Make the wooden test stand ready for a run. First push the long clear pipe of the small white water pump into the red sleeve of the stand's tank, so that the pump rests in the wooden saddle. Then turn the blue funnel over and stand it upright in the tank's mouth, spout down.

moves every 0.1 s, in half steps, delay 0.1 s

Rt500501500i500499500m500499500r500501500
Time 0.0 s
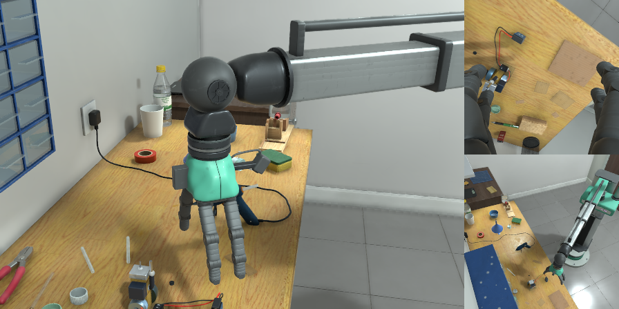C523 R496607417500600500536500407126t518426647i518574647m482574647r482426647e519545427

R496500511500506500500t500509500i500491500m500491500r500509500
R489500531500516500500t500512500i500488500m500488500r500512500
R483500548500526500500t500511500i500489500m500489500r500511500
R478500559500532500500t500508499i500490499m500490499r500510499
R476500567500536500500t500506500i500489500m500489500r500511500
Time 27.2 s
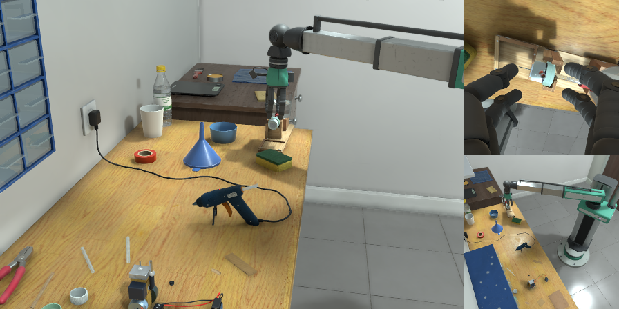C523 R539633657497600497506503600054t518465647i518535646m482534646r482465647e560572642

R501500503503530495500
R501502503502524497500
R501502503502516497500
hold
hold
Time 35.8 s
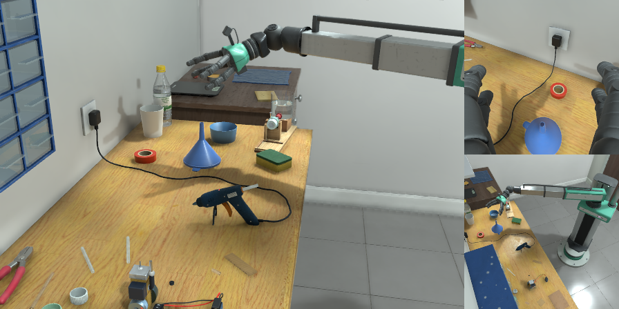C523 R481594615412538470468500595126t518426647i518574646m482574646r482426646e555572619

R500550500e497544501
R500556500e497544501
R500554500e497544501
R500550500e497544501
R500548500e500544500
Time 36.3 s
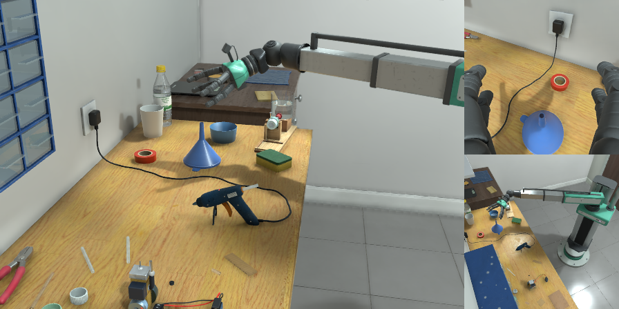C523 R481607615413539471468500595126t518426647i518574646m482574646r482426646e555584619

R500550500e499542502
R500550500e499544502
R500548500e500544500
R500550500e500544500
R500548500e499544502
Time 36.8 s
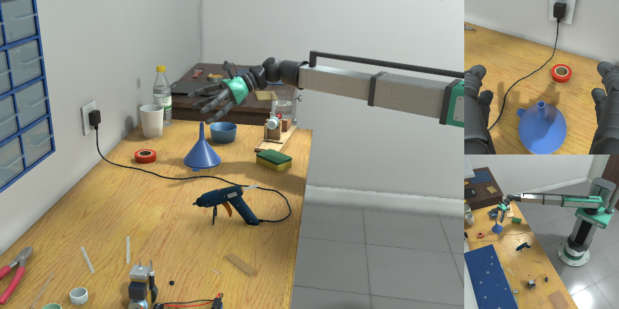C523 R481619615413539471468500595126t518426647i518574646m482574646r482426646e555597618

R500548500e499544502
R500548500e499544502
R500550500e499544502
R500550500e499544502
R500548500e499544502
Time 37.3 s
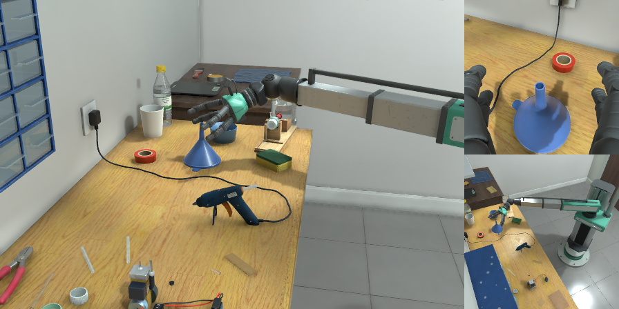C523 R481632615413539471468500595126t518426647i518574646m482574646r482426646e555609618

R500542500e502544501
R500532500e503540502
R500520500e502526501
R500508500e500510500
hold
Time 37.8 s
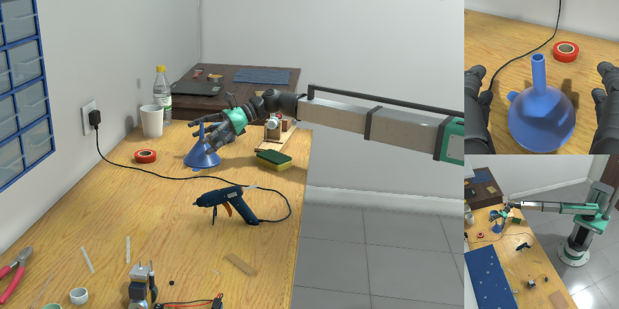C523 R481641615412538470468500595126t518426647i518574646m482574646r482426646e556617619

hold
R503500499
R507498497502500501500
hold
hold
hold
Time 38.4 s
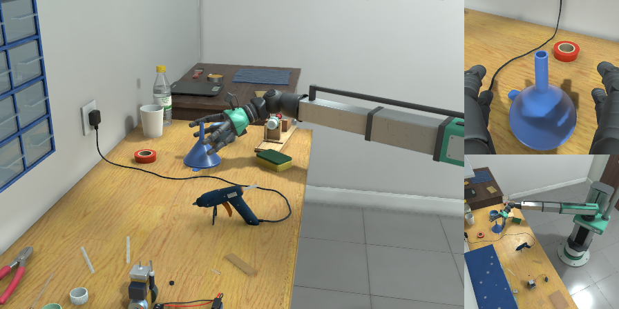C523 R482640615412537471468499595126t518426647i518574646m482574646r482426646e556617618

R500506500
R500518500e499518502
R500534500e499532502
R500546500e497542501
R500550500e497544501
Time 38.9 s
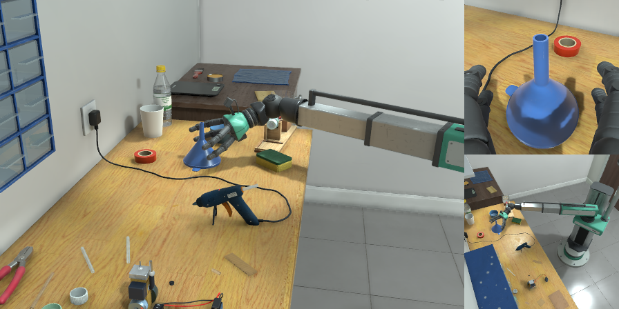C523 R482647615412538471468499595126t518426647i518574646m482574646r482426646e556624618

R500542500e499544502
R500528500e499530502
hold
hold
hold
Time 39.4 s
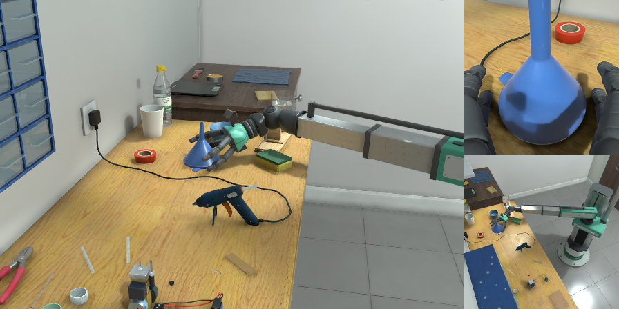C523 R482653615412537471468500595126t518426647i518574646m482574646r482426646e556630618

hold
Rt500503500i500497500m500496500r500503500
Rt500511500i500488500m500488500r500512500
Rt500512500i500488500m500487500r500513500
Rt500510500i500495500m500495500r500506500
Rt500500499i500497500
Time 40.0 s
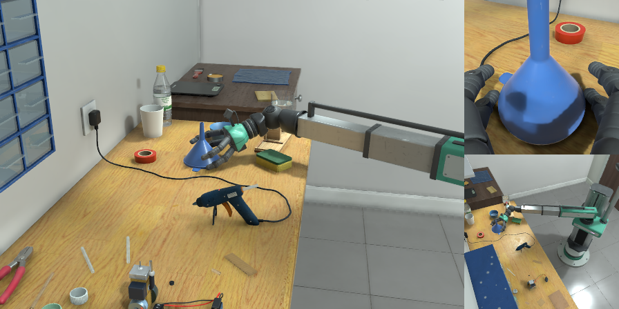C523 R482653615412538471468499595108t518438647i518562647m482564646r482435646e556630618

Rt500499500i500498500
Rt501500500
Rt500501500m500497501r500503501
Rt500509502i500485502m500483503r500518503
Rt500520502i500468501m500466502r500534502
Rt500528500i500458497m500454498r500547498
Rt500518500i500472497m500460499r500542499
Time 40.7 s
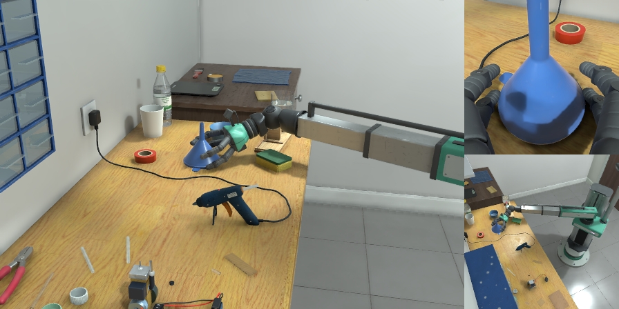C523 R482653615412538471468500595072t518452649i518540648m482560648r482437647e556630618

Rt500483498i500528498m500501499r500503500
Rt500475498i500535497
Rt500479497i500536495m500503498r500504499
Rt500494499i500511498
Rt500501500i500498500r500505500
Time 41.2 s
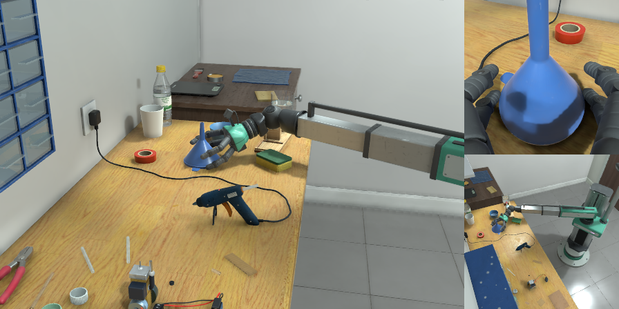C523 R482653615412538471468500595112t518438646i518566645m482563646r482438646e556630618

hold
Ri500496501m500496501r500505501
Rm500495501
Rm500494502
Rr500506502
Rm500493502
Rm500493502r500507502
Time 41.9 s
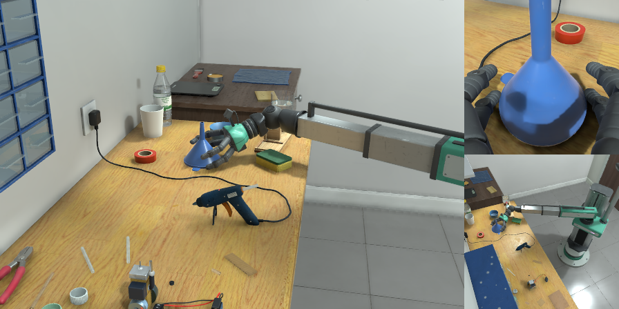C523 R482653615412538471468499595105t518440647i518561646m482563646r482438646e556630618

Rm500492502
Rr500508502
Rm500491501
hold
R498492499m500491501r500509501e499492502
R498476499e499476502
R500460500m500491502r500510501e499462502
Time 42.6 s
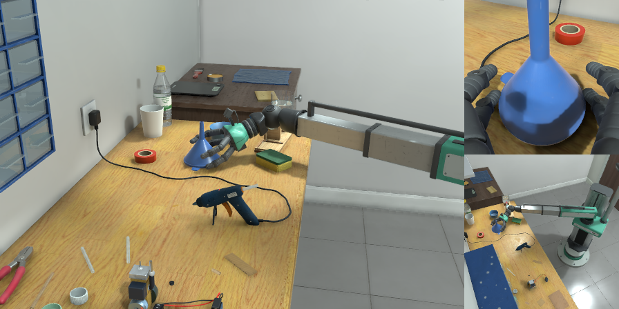C523 R482651615412538471468499595105t518440647i518561646m482562646r482438646e556628618

R500456500r500510501e501456503
R500462500m500490502e499462502
R500476500r500510501e499478502
R500492500m500489502r500511501
hold
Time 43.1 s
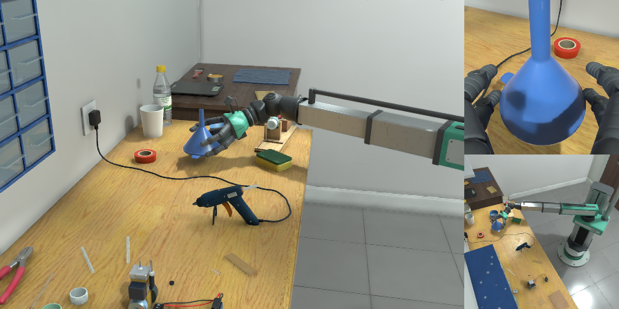C523 R482643615412538471468499595105t518440647i518561646m482562646r482438646e556620618

Rm500488502
Rr500511502
Rm500487502
R500498500497500501500r500512502
R499494502492502502500m500487501
R498486503483506501500r500513502
R499480506475512503500m500487501
